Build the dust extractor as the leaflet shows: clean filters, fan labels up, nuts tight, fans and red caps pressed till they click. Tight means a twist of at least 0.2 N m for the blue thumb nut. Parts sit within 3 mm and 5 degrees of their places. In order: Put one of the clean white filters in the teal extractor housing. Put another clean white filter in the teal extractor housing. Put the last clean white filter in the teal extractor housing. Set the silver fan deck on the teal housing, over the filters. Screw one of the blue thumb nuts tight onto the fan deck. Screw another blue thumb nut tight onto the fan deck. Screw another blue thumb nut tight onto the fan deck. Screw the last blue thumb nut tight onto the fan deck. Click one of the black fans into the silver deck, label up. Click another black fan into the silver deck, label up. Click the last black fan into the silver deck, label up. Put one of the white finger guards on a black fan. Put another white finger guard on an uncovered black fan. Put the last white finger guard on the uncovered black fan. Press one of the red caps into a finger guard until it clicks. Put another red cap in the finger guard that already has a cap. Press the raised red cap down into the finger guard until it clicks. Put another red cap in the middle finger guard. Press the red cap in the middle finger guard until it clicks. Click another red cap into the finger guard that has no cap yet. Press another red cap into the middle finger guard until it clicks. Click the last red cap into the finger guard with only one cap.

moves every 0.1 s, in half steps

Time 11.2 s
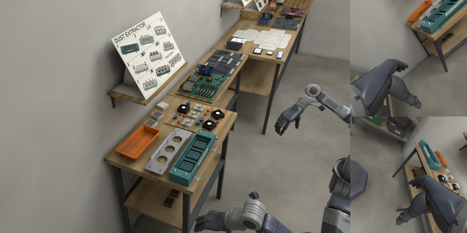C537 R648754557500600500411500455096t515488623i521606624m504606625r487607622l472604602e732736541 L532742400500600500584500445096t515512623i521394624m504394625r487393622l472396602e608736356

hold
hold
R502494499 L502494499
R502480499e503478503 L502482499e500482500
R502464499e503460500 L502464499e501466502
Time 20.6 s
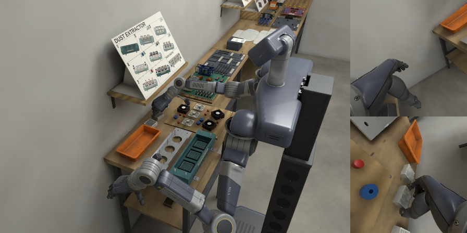C537 R470763609464588530435500424037t515510624i515581625m506544575r490540566l478539559e578717600 L452729428500600500590500456096t515512623i521394624m504394625r487393622l472396602e533723394

R503506500t500504500i500495500
Rt500504500i499500500
Rt500503500i500496500m500500499
Rt501508499i501491499m500500497r500500498l501500498
Rt501512499i501486498r500500497
Rm500500497l501500497
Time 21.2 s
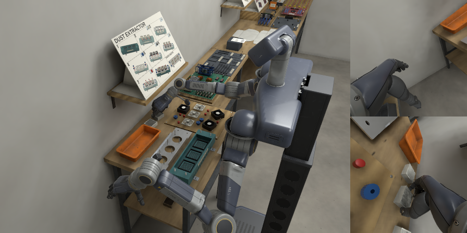C537 R470764609464588530435500424034t515512624i515579625m506544572r490540564l479539558e578718599 L452729428500600500590500456096t515512623i521394624m504394625r487393622l472396602e533723394

Rt501514499i501485498m500500497r500500497
Rm500500497r500500497l501500497
Rm500500497
R503492500m501500497r500500497l500500498
R503478500m501500497l500500498
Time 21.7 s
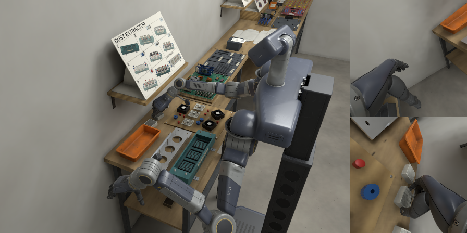C537 R470763609464588530435500424034t515512624i514578625m506544568r490540560l479539554e578717600 L452729428500600500590500456096t515512623i521394624m504394625r487393622l472396602e533723394

R507468489
R520466465500498500500m500500497r500501498l500501498e520496512
R534470441500496500500
R544472425500494500500
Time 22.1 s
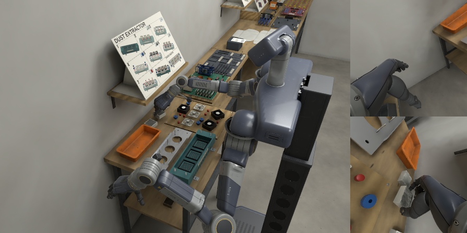C537 R474756602463588530436500423034t515512625i514578625m507544564r490541558l479540552e583717602 L452729428500600500590500456096t515512623i521394624m504394625r487393622l472396602e533723394

R549472415499492498500m500501498r500501498l500501499
R550472412499492498500e534512500
R548474414500494500500e528510500
R548474414500494500500t500514498r500502499l500501500e523512497
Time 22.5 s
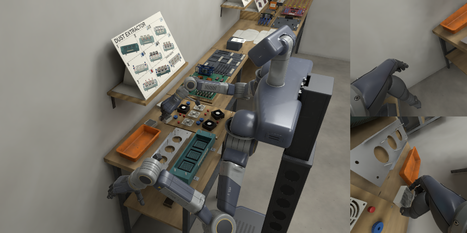C537 R483751585462588528440500420034t515512625i514578625m507545562r490541556l478541551e591721601 L452729428500600500590500456096t515512623i521394624m504394625r487393622l472396602e533723394

R550474412499494498500e517510496
R551474414499494498500
R550474412500492500500
R548474414500492500500
